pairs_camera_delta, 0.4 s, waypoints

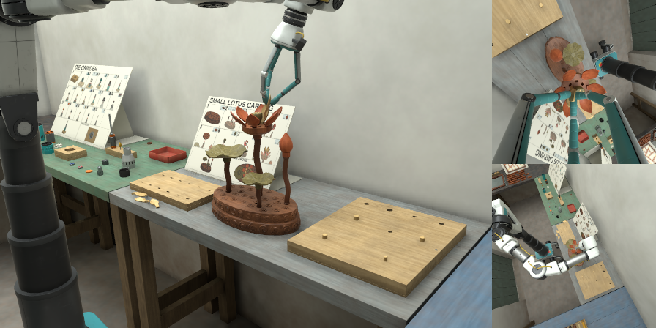R 58 -172 1192, -29 88 37, -93 -35 10, 1, tips 0 -13 198, 4 1 199, -4 1 200. Base. Camera 543, -4 -95 -31

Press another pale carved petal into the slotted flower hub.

position x=+2 y=+8 z=+1 rotation rx=+0.0 ry=-0.2 rz=+0.0 grip=+10 thumb thumb_x=+0 thumb_y=+11 thumb_z=-4 index index_x=-18 index_y=-9 index_z=-9 middle middle_x=+19 middle_y=-10 middle_z=-10 | base forward=+0 left=+0 turn_left=+0.0
